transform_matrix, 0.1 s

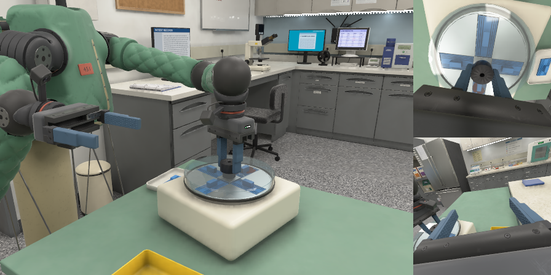R 571 -650 287, 99 -15 -7, -15 -99 2, 110. L 736 -417 145, 0 0 -100, -77 64 0, 40. Camera 829 -1127 441, -20 93 -30, 98 20 0
right matrix: 0.075 -0.152 0.986 0.571 0.012 -0.988 -0.153 -0.650 0.997 0.023 -0.072 0.287; gripper: 0.110
left matrix: -0.643 -0.766 0.001 0.736 -0.766 0.643 0.001 -0.417 -0.001 0.001 -1.000 0.145; gripper: 0.040

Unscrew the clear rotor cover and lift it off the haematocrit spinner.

left matrix: -0.225 -0.974 0.003 0.736 -0.974 0.225 -0.005 -0.418 0.004 -0.004 -1.000 0.146; gripper: 0.027
